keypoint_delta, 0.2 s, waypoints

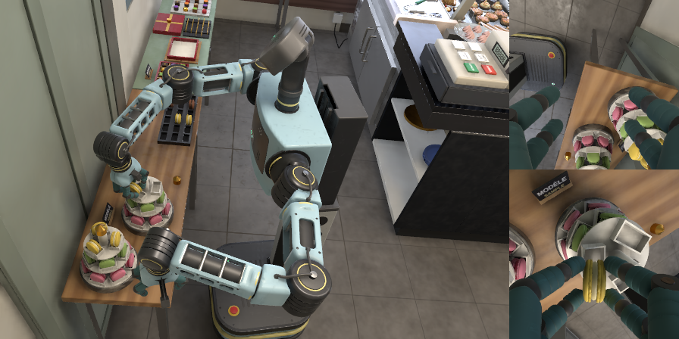R -247 1009 837, 13 97 22, 47 -26 84, 16, tips 19 -16 131, 19 17 131, -19 16 131, -19 -17 131. L -119 962 509, -6 98 20, -96 0 -28, 63, tips 19 40 131, 19 -40 131, -19 -40 131, -19 40 131. Base. Camera 1203, 8 73 68, 99 -11 0

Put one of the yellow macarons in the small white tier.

R501518505508496514493503489t500503500i500496499m500495499r500505499 L500500500t500500500i500500500m500500500r500500500 B500500500
